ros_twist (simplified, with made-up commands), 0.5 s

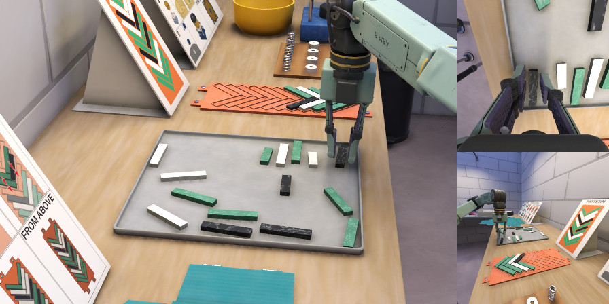R 532 22 40, 0 0 -100, 100 -6 0, 21. Base. Camera 563 1111 586, 13 -88 -46, -99 -15 1

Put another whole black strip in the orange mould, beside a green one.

twist: {linear: {x: 0.000, y: 0.004, z: -0.027}, angular: {x: 0.00, y: 0.00, z: -0.03}}
gripper: {position: 0.021}
cmd_vel: {linear: {x: 0.000, y: 0.000}, angular: {z: 0.000}}
